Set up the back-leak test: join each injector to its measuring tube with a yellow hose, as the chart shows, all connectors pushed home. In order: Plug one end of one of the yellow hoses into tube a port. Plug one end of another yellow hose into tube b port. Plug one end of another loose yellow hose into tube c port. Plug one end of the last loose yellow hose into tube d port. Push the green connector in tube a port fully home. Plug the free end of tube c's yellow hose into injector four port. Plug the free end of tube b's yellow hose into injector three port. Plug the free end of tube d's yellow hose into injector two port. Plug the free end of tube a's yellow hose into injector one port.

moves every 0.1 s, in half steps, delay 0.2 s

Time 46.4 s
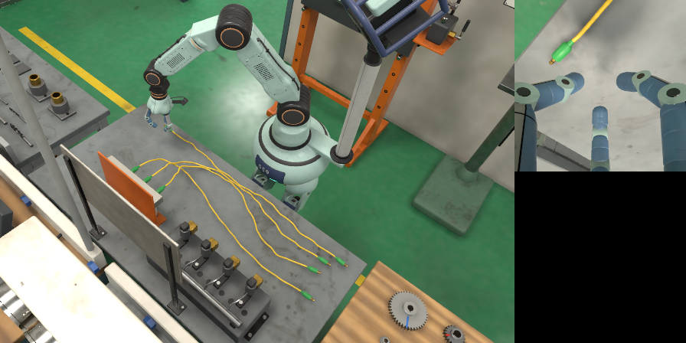C551 R436796542500600500452500412039t500473647i523514647m476514647e497673527

R506532536502510500500
R503522520
hold
R500502502
R500500500
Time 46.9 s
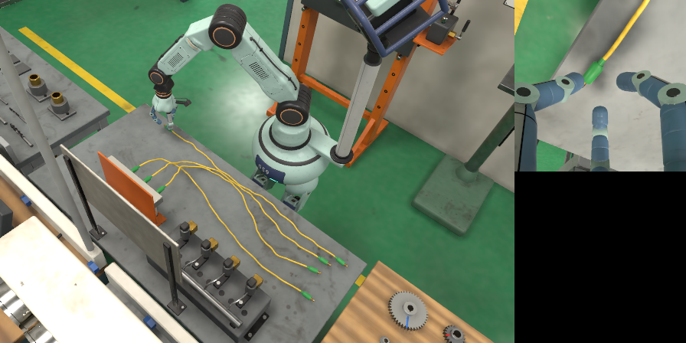C551 R437802549500600500446501416039t500473647i523514647m476514647e494676531

hold
R500502500
R498510500
R498518502
R498528502498502500500
R498532502
R500530500500502502500
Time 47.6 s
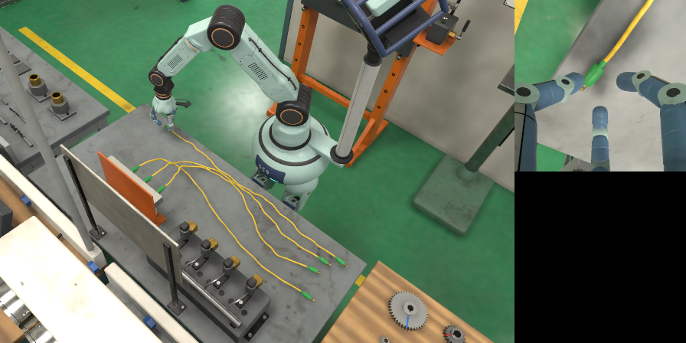C551 R437806550500600500446500416039t500473647i523514647m476514647e491678532

R500526500
R500518500
R498512500
hold
hold
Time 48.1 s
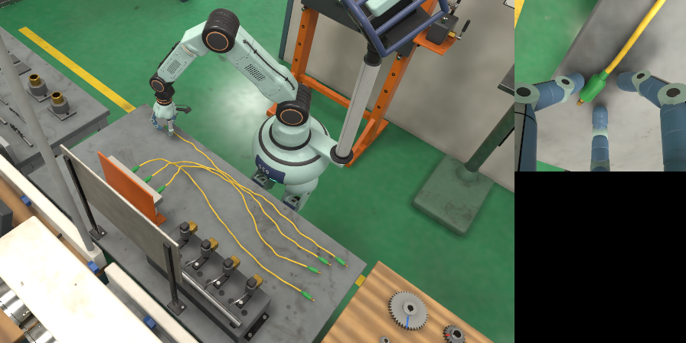C551 R436812550500600500445500416039t500473647i523513646m476514647e488681532

Rt500506500i495497500m506497500
Rt500512500i490494500m511494500
Rt500505500i496498500m505497500
R500502500t500505500i496498500m505497500
Rt500501500i499500500m505497500
Rt500501500i499500500
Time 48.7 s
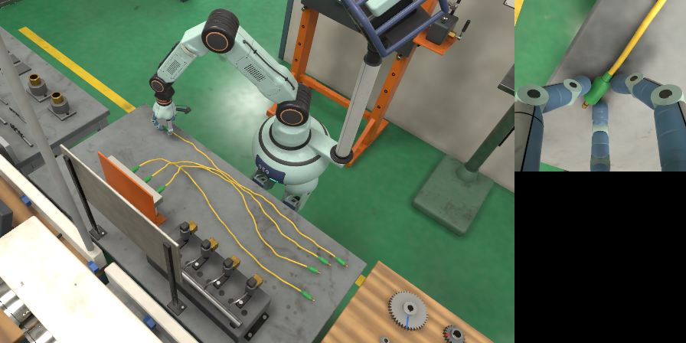C551 R436812550499600500445500416023t500481647i518510647m483510647e488681532

R502502500t500503499i497498499m503498498
R502496500t500508496i491494495m507496495
R502486500500498498500t500513494i486491492m512493492
R502476498500492498500m510493494
R502468498500482500500t500510496i493492496m504495498
